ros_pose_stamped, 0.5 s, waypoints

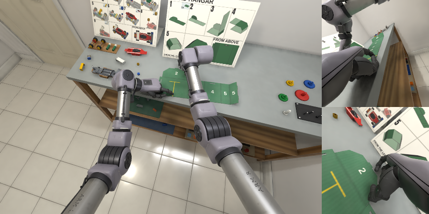R 741 -162 781, -6 -1 -100, 97 22 -6, 25, tips 15 20 109, 23 75 110, 5 44 75, -11 40 66, -27 38 59. L 595 -21 762, -2 -38 -92, -15 91 -38, 0, tips 33 -78 95, 27 -113 120, 5 -40 64, -11 -37 59, -27 -36 55. Base. Head -3 64. Camera 222 -3 1402, 44 -2 -90, -5 -100 0
right_pose: {position: {x: 0.7407, y: -0.1618, z: 0.7805}, orientation: {x: -0.622, y: -0.782, z: 0.024, w: 0.021}}
right_gripper: {position: 0.0247}
right_thumb: {thumb_x: 0.0153, thumb_y: 0.0195, thumb_z: 0.1085}
right_index: {index_x: 0.0234, index_y: 0.0749, index_z: 0.1105}
right_middle: {middle_x: 0.0050, middle_y: 0.0436, middle_z: 0.0747}
right_ring: {ring_x: -0.0113, ring_y: 0.0398, ring_z: 0.0661}
right_little: {little_x: -0.0271, little_y: 0.0377, little_z: 0.0595}
left_pose: {position: {x: 0.5953, y: -0.0206, z: 0.7621}, orientation: {x: 0.073, y: -0.978, z: 0.194, w: 0.025}}
left_gripper: {position: 0.0000}
left_thumb: {thumb_x: 0.0326, thumb_y: -0.0780, thumb_z: 0.0948}
left_index: {index_x: 0.0267, index_y: -0.1128, index_z: 0.1202}
left_middle: {middle_x: 0.0050, middle_y: -0.0399, middle_z: 0.0636}
left_ring: {ring_x: -0.0112, ring_y: -0.0374, ring_z: 0.0589}
left_little: {little_x: -0.0269, little_y: -0.0363, little_z: 0.0546}
base: {forward: 0.0000, left: 0.0000, turn_left: 0.000}
head: {pan: -0.054, tilt: 1.118}

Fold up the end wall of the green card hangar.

right_pose: {position: {x: 0.7321, y: -0.1608, z: 0.7898}, orientation: {x: -0.626, y: -0.779, z: 0.033, w: 0.027}}
right_gripper: {position: 0.0248}
right_thumb: {thumb_x: 0.0153, thumb_y: 0.0196, thumb_z: 0.1085}
right_index: {index_x: 0.0236, index_y: 0.0735, index_z: 0.1100}
right_middle: {middle_x: 0.0050, middle_y: 0.0436, middle_z: 0.0748}
right_ring: {ring_x: -0.0112, ring_y: 0.0399, ring_z: 0.0660}
right_little: {little_x: -0.0270, little_y: 0.0377, little_z: 0.0594}
left_pose: {position: {x: 0.5935, y: -0.0205, z: 0.7575}, orientation: {x: 0.076, y: -0.979, z: 0.185, w: 0.026}}
left_thumb: {thumb_x: 0.0326, thumb_y: -0.0778, thumb_z: 0.0941}
left_index: {index_x: 0.0257, index_y: -0.1028, index_z: 0.1242}
left_middle: {middle_x: 0.0050, middle_y: -0.0399, middle_z: 0.0635}
left_ring: {ring_x: -0.0109, ring_y: -0.0367, ring_z: 0.0597}
left_little: {little_x: -0.0266, little_y: -0.0364, little_z: 0.0545}
base: {forward: 0.0000, left: -0.0002, turn_left: 0.000}
head: {pan: -0.055, tilt: 1.118}
